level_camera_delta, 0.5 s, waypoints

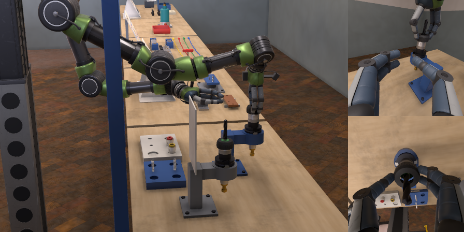R 282 596 1790, 0 100 0, 9 0 -100, 44, tips 0 -30 145, 12 30 146, -12 31 146. L 161 610 1920, 90 9 -42, -42 2 -91, 24, tips 0 21 145, 12 -20 146, -12 -20 147. Base. Camera 1640, 0 33 94, 100 1 0

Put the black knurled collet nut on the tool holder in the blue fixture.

R500513501500500500485t500512497i500490498m500489497 L500500500500500500501t500500500i500500500m500500500 B500500500
